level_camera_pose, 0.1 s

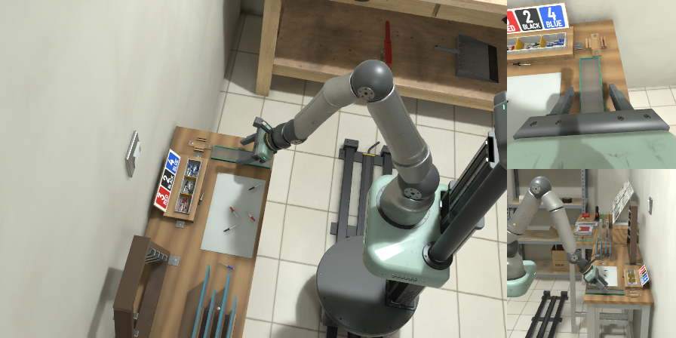R 62 1625 1042, -68 72 11, 16 0 99, 66. Camera 1659, 5 86 52, 100 -6 0
R515906510432572511516500599066

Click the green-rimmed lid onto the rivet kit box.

R516907510
